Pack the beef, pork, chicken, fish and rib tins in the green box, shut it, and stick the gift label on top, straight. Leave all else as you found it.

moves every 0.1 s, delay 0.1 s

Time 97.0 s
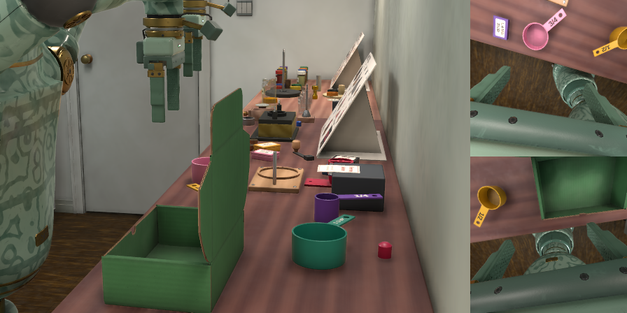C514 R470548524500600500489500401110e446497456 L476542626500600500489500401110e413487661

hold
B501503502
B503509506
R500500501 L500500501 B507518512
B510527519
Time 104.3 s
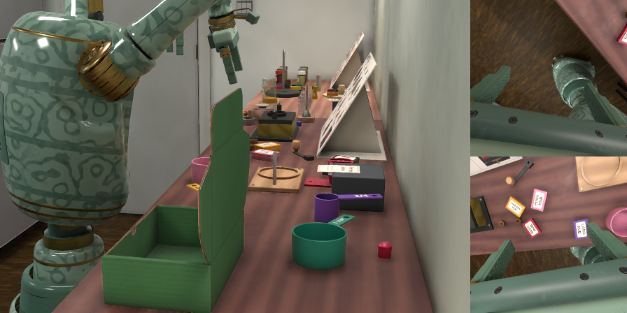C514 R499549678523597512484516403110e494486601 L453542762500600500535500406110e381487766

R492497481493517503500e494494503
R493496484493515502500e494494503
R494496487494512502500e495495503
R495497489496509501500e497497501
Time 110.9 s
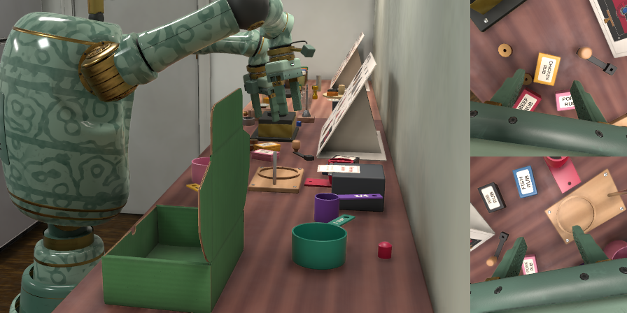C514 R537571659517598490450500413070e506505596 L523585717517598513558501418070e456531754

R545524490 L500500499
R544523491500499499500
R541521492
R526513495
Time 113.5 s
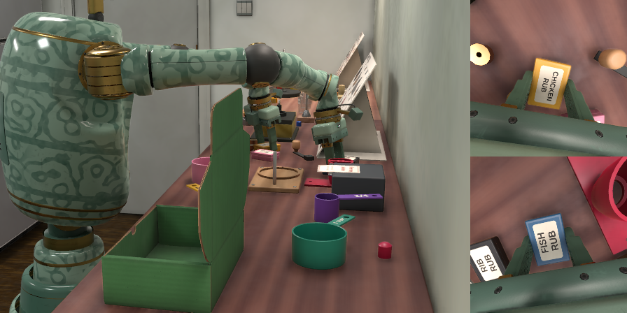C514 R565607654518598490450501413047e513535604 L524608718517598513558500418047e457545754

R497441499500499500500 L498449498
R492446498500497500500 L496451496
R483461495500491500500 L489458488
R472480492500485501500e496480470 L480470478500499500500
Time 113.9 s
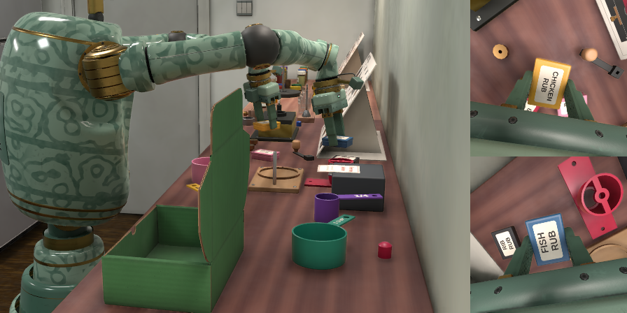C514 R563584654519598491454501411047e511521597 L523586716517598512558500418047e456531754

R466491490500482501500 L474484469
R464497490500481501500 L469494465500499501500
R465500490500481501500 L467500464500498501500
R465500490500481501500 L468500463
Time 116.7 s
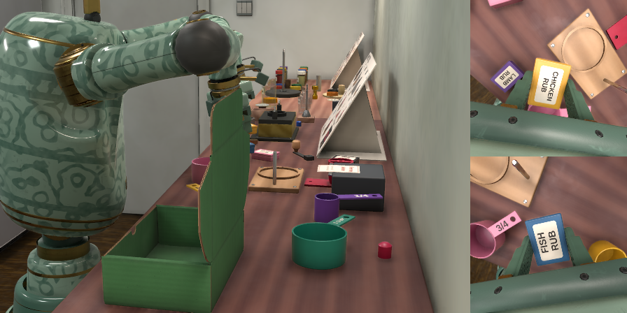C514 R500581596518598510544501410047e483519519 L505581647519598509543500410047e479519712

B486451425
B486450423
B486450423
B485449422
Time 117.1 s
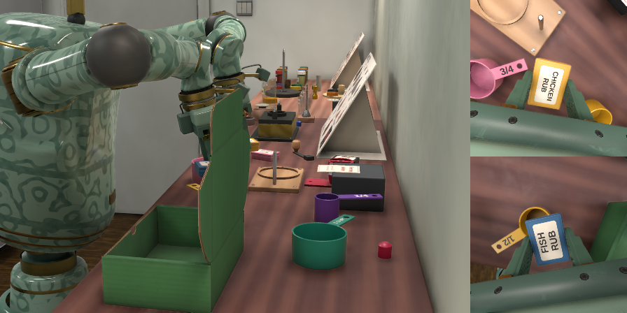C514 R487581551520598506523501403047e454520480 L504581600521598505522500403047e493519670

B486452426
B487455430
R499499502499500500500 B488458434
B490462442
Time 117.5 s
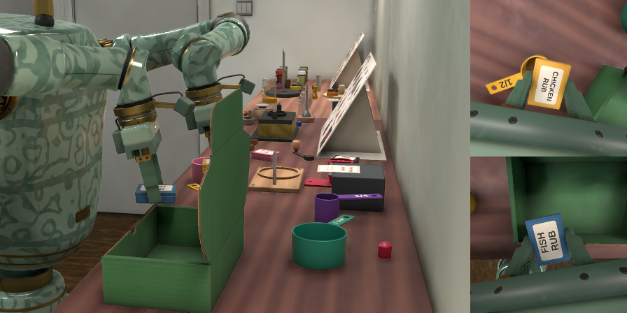C514 R464581510521598501500501400047e415520448 L491581554521598500499500400047e497519624

B491466448
B493472457
B495478466
R501499502 B497484476
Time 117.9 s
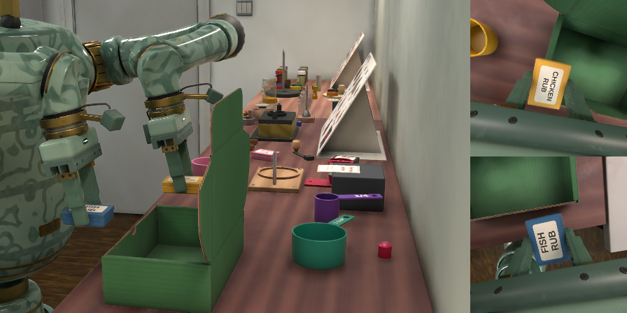C514 R440581483521598497482500402047e380519430 L475581522521598496482500402047e492519588

B498492488
hold
hold
hold
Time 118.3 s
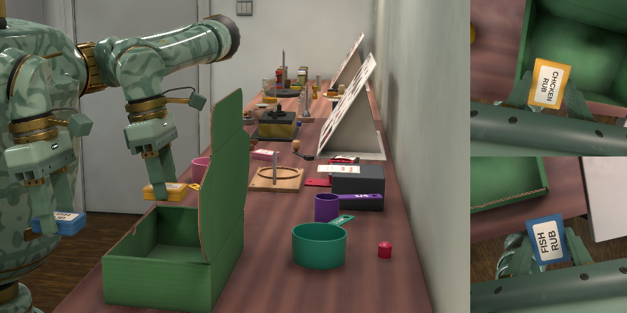C514 R436581479520598496479500402047e376519429 L472581516521598495479500402047e491519584

hold
hold
hold
hold
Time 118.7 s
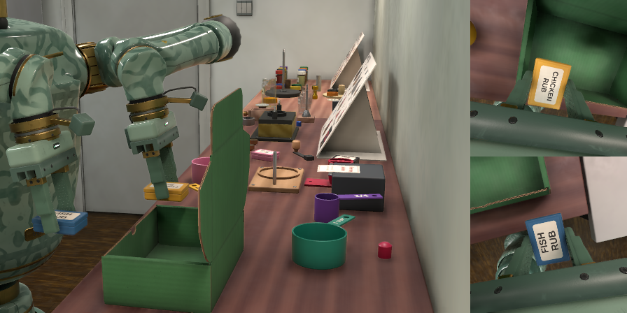C514 R436581479520598496479500402047e376519429 L472581516521598495479500402047e491519584

L507512496
L514525492500501500500
L511534494
L504537499
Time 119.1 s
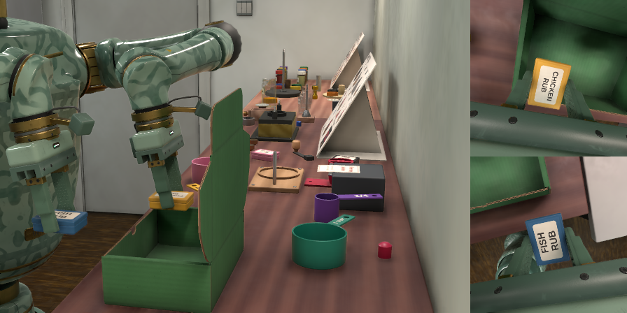C514 R436581479520598496479500402047e376519429 L475588514520598496478500402047e492526583

L499538501
L499535500
L499527500e500523499
L499516501500500500510
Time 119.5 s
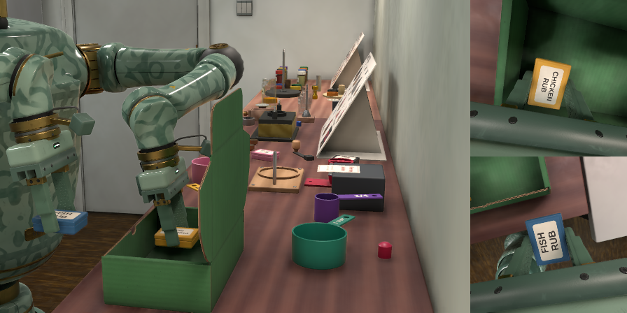C514 R436581479520598496479500402047e376519429 L476604514521598495478500402047e493537582

L500508501500500500509
L500503500
hold
hold
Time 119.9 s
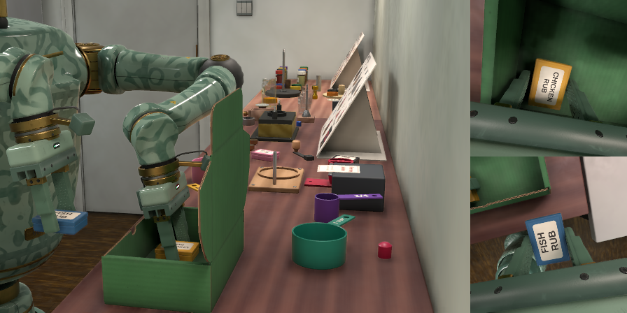C514 R436581479520598496479500402047e376519429 L476607514520598496478500402056e493539582

hold
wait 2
L499480501
R503499501 L499460501
R520498503 L499452501
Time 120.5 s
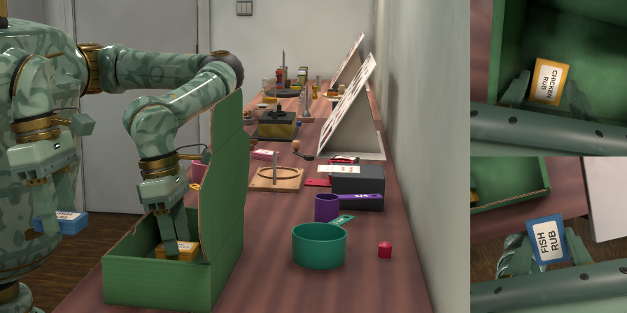C514 R436581479520598496479500402047e376519429 L476602514521598495478500402056e493537582

R539498505 L499455502
R548501506 L501462512
R549505506 L500470523
R547509507 L499483535e506489532
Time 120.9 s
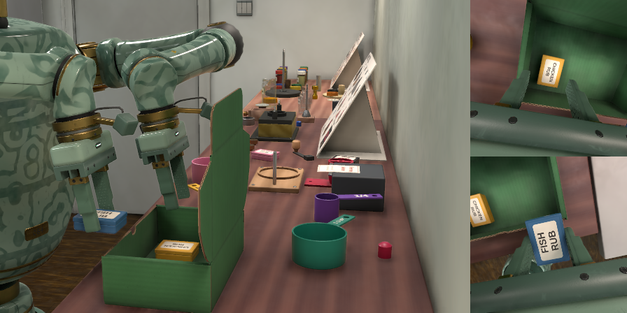C514 R453581481520598496479500402047e388519433 L476584517521598495478500402056e492523585

R544511506 L499494544e508498540
R528507504 L500500548500500500500
R510502502 L500500549
R500498501499500499500 L499500548
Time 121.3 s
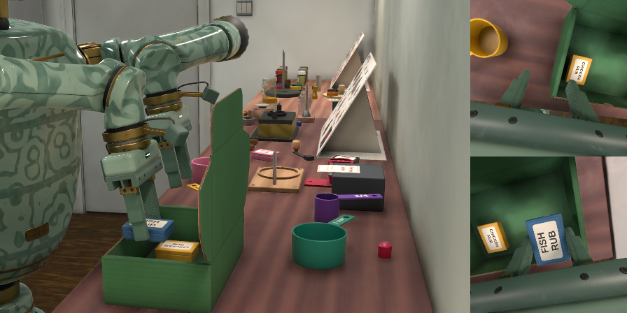C514 R468585483520598496479500402047e402522439 L476581536521598494478499402056e495520602

R498499500 L499501545
L500501529
hold
hold
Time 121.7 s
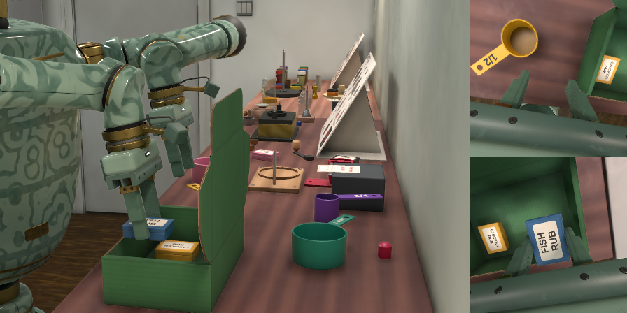C514 R468585483520598495479500402047e402522439 L476581551521598494478499402056e495520620

L499500500
hold
hold
hold
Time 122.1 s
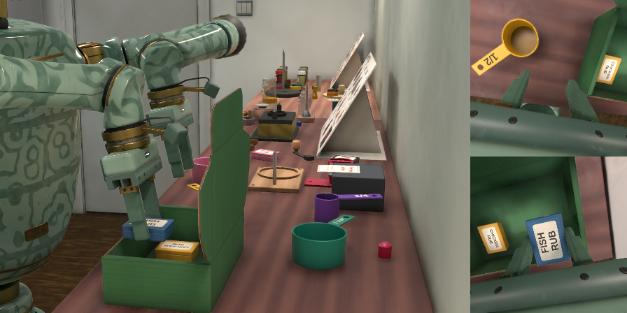C514 R468585483520598495479500402047e402522439 L476581551521598495478500402056e495520619

R499498501
hold
hold
hold
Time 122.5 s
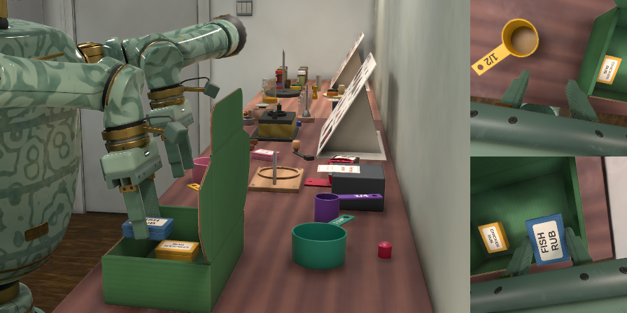C514 R468584483520598495479500402047e402522439 L476581551521598495478500402056e495520619

R501517502
R502535504
R501543503
R500539501
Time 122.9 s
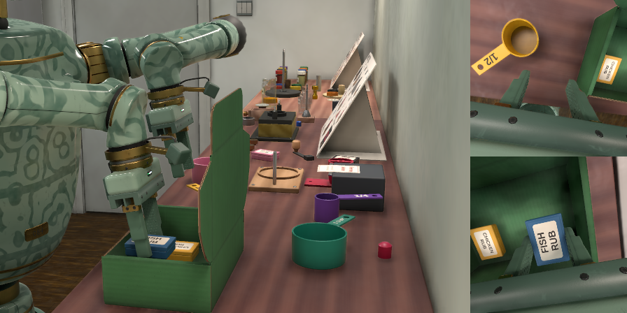C514 R468594484520598495479499402047e404526439 L476581551520598495478500402056e495520619

R499528501
R499517501500499499510
R499507500500499500509
R499502500500500500500
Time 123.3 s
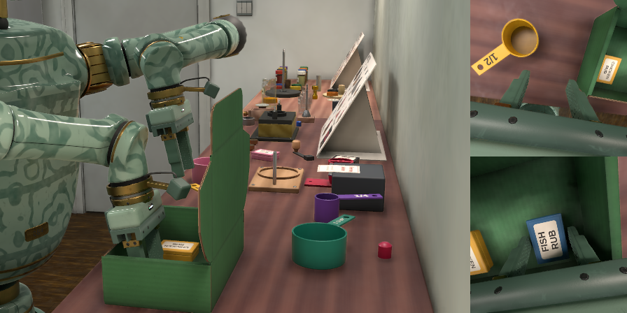C514 R468606484520598496480500402056e405535439 L476581551521598495478500402056e495520619

hold
hold
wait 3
R500481500 L511499520500495500533
R500462500 L522499539500490500500
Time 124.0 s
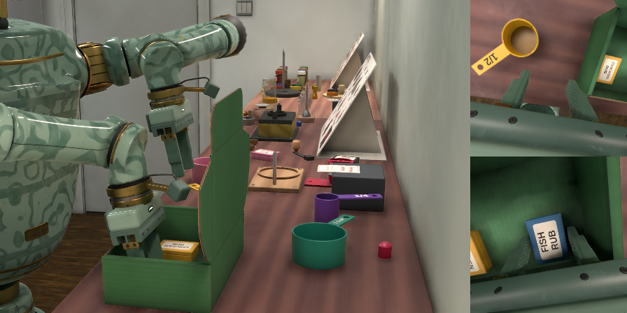C514 R468606484521598495479500402056e405535439 L476581551520598495478500402056e495520619

R499454502 L525499548500488500500
R498456500 L524500548500488500500
R490461494 L524500548500487500500
R479470489 L523500549501487500500
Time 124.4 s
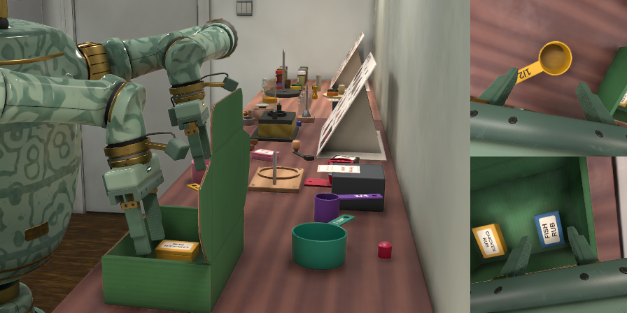C514 R468588484521598495480500402056e403524439 L486581570521598498494499400089e489523642

R468483484 L520500550501488499500
R461494479 L519501550501488499500
R458500477 L517501550501488500500
R457501477 L516501551501488500500
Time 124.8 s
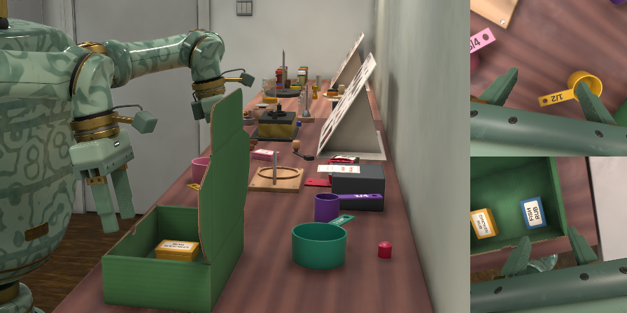C514 R455580478521598495480500402056e389519433 L495581591521598502513499401089e476530662

R456501477 L515501552500487499500
R459501478 L514502553500487499500
R475500487 L514502553501488500500
R491501495 L514502552501488500500
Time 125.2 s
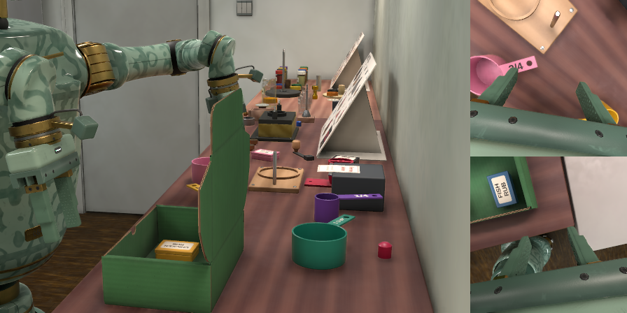C514 R438580468522598495480500402056e368523427 L502582613520598505531499405089e460538675

L514502552501488500500
L513502553501488500500e474511509
L512501552501488500500e480510507
L512501552501488500500e483509505
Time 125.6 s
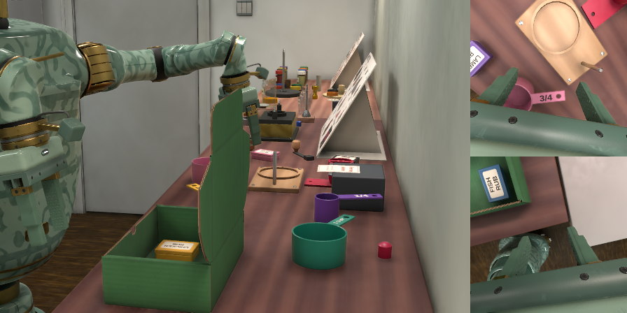C514 R435580466521598495480499402056e366523426 L508583636518598509547500412089e447542681

L513502553501488499500
L512502552500488499500
L512501552500488500500e494504501
L512501552501488500500e498504500
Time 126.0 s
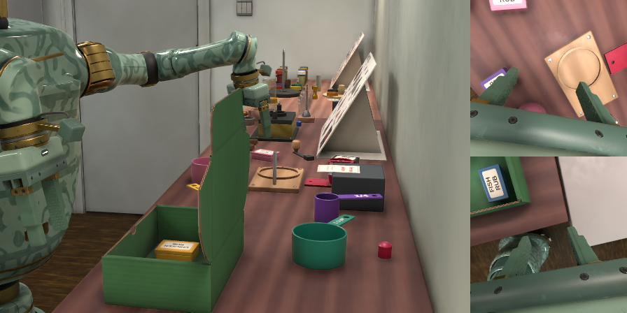C514 R435580466521598495480499402056e366523426 L514584661516598512564499423089e440546683

L512502552501488499500e502503499
L512502551501488499500e503501499
L512501552501488499500e507499498
L512501549501488500500e510497497
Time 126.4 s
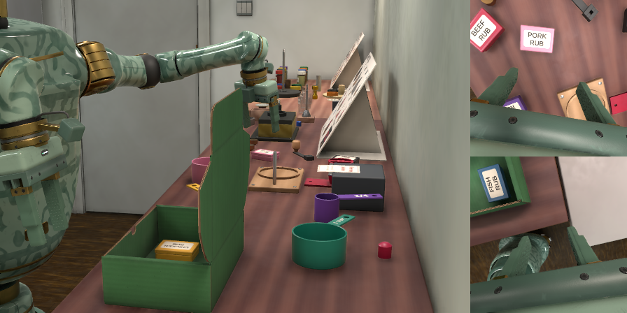C514 R435580466521598495480499402056e366523426 L518585681513598515575500434089e441547683

L507500530501493500500e507497498
L503499511e503502498
Le500500500
hold
